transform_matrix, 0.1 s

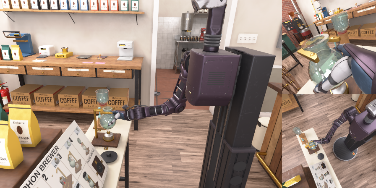R 515 -198 148, 84 21 -50, 25 -97 1, 81, tips 12 -6 104, 18 96 99, 3 98 100, -11 94 100, -23 92 83. Base. Camera 371 795 706, -4 -93 -37, -100 4 2
matrix: 0.481 0.247 0.841 0.515 0.135 -0.969 0.208 -0.198 0.866 0.014 -0.499 0.148; gripper: 0.081; thumb: 0.012 -0.006 0.104; index: 0.018 0.096 0.099; middle: 0.003 0.098 0.100; ring: -0.011 0.094 0.100; little: -0.023 0.092 0.083
base: 0.000 0.000 0.000

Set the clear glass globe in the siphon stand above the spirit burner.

matrix: 0.481 0.247 0.841 0.515 0.135 -0.969 0.207 -0.198 0.866 0.014 -0.499 0.144; gripper: 0.076; thumb: 0.012 0.010 0.106; index: 0.016 0.092 0.100; middle: 0.003 0.091 0.102; ring: -0.010 0.091 0.101; little: -0.024 0.092 0.082
